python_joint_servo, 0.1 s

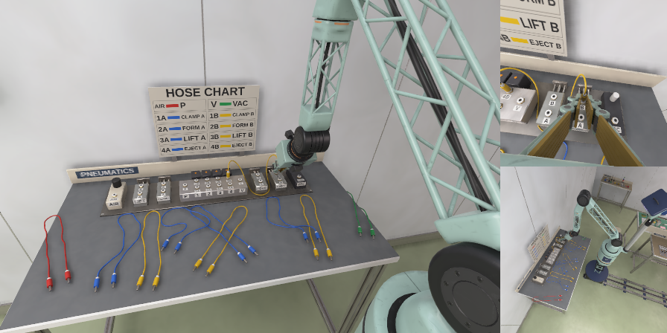R joints 87 47 135 4 -42 0, 55 -756 93, -2 -65 -76, -100 2 1, 12. Torso joints 238. Base. Camera 434 107 721, -23 -80 -56, -97 25 5
arm.servo_j([1.515, 0.813, 2.353, 0.077, -0.739, -0.006])
arm.gripper.move(0.012)
torso.move(0.238)
base.move(0.000, 0.000, 0.000)

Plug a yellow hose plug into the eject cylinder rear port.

arm.servo_j([1.514, 0.817, 2.353, 0.076, -0.740, -0.006])
arm.gripper.move(0.000)
